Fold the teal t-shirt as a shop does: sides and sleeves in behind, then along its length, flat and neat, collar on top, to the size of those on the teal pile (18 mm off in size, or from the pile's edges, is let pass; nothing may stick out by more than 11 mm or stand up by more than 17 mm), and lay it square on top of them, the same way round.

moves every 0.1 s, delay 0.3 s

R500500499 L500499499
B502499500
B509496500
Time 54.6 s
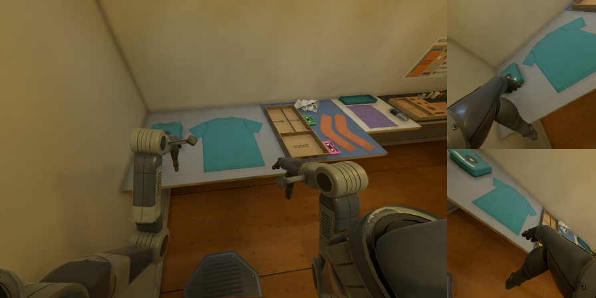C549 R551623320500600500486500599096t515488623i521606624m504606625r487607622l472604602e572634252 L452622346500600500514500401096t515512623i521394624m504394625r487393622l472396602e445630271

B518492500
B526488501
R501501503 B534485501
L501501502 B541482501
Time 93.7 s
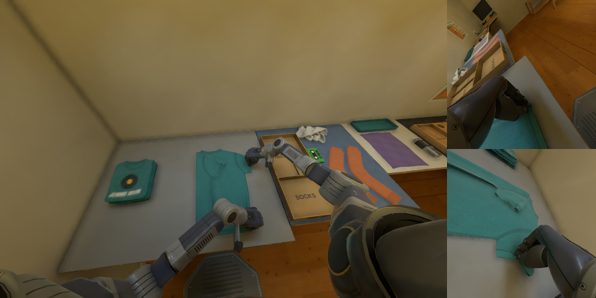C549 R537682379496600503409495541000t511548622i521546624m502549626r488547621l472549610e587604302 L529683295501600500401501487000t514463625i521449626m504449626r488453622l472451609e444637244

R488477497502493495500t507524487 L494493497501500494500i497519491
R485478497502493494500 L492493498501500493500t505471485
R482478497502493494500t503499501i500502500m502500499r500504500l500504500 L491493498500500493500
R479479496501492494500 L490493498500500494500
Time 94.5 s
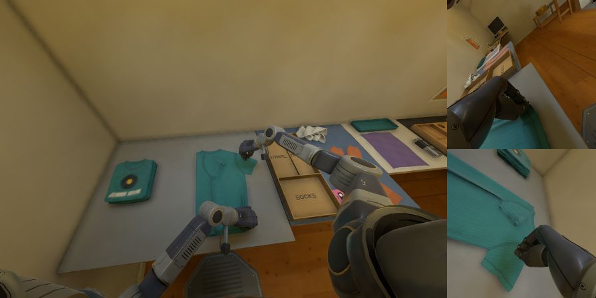C549 R527665378510599508403508522000t512549623i522549625m504552626r488551621l472553609e588591310 L524677294518598502403519487000t513457623i521453624m504448626r488453622l472451609e442637231

R470490495502493494500t501495500e480487516 L488497498501500493500
R468493494503492493500 L487498497501500493500
R468496494504491492500 L487498497501500494500
R468498494505491492500t501498500i501502500 L488499498501500494500
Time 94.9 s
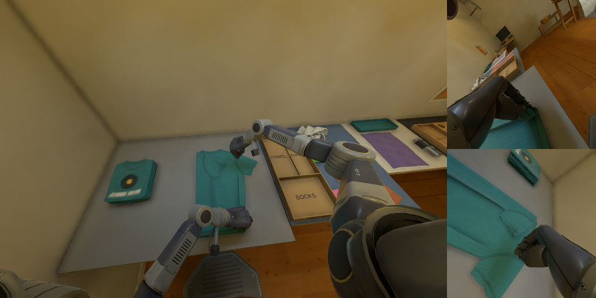C549 R516659376518598512402517511000t512548622i522549625m503552626r488551621l472553610e582585317 L520675294529596504405529487000t513457623i521454624m504448626r488453622l472451609e442636224

R469501494505492491500 L488501498500500493500
R469504494504492491500e465493512 L488502498500500493500
R470506494504491491500t500499500e465495509 L489502498501500493500
R473509494504491491500m500501500e464498507 L490503498501501493500
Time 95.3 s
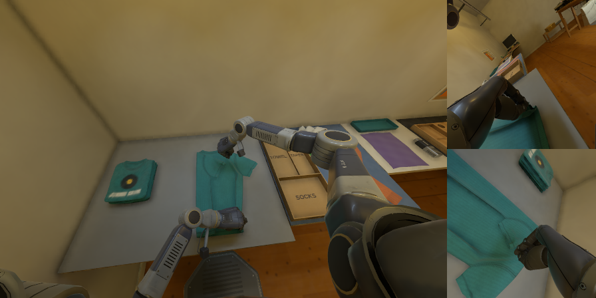C549 R502658374528594521404529500000t512546621i522548625m503551626r488551621l472553610e570581322 L515674294539592505409539488000t513457623i521454624m504448626r488453622l472451609e443635219

R475512494504491491500t500499500i502504502e464500504 L491503498501500494500
R477513495504491491500 L492504498501500494500
R479514495503491491500 L493504498501500494500
R483515495503492491500 L494505499501500494500
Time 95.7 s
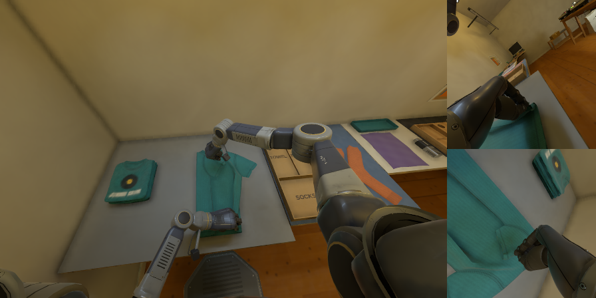C549 R490661373537588530410542489000t512546621i522547624m503551626r488551621l472553610e554579326 L511675293548587506413549489000t513457623i521454624m504448626r488453622l472451609e444634217

R486516496503492491500 L496505498501500494500
R489516496502493492500 L496505499500500494500
R491516497502493492500 L497505499500500495500
R493515498502493493500i499500500 L498504499501500496500
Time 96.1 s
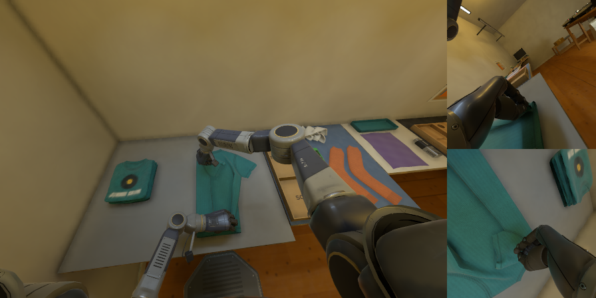C549 R482668371545580540419555480000t513546621i524551626m503552626r488551621l472553610e539582324 L508677293556582508418557490000t513457623i521454624m504448626r488453622l472451609e446634216

R495513497501494494500m500499500 L499503499501500496500
R498510498501496495500 L500503499500500496500
R499509498501497496500t499499501i500499500 L500503499500500497500
R500505499501498498500
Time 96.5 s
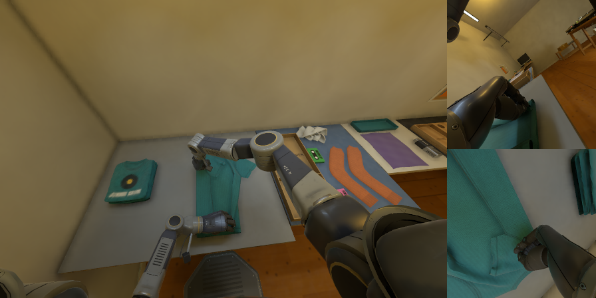C549 R478675371549573547429565474000t513546621i524551626m503552626r488551621l472553610e528587320 L507679293562578508423563490000t513457623i521454624m504448626r488453622l472451609e446634217

hold
hold
Ri499499500m500499499
hold
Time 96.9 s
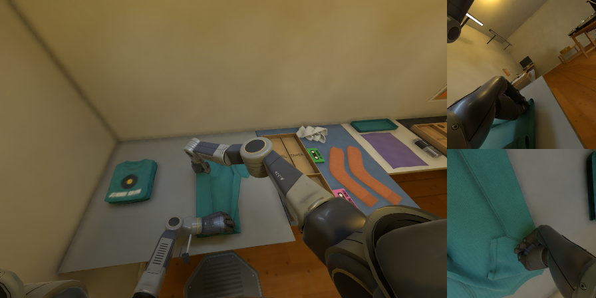C549 R477678371551570549433569472000t512546621i524551626m503551627r488551621l472553610e525588319 L507680293565575508425566490000t513457623i521454624m504448626r488453622l472451609e446634218

hold
R501500499 L501500499
hold
Ri499498499 L501500499
R501499498 L501500499
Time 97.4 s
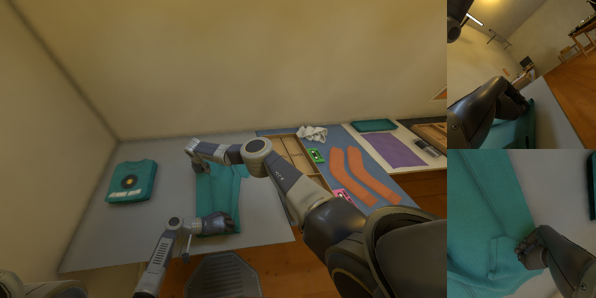C549 R478678371551570549433568472000t512546622i523551626m502551626r488551621l472553610e525588319 L507680293565575508425566490000t513457623i521454624m504448626r488453622l472451609e446635218

hold
R502497499500501501500t499498500i500500501m500501499r499501500l500501500
R505493499500503503500t499489502i501507502m500508501r499509501l499507501
R509489499499506506500t499477502i500519501m499519502r500514501l499514501
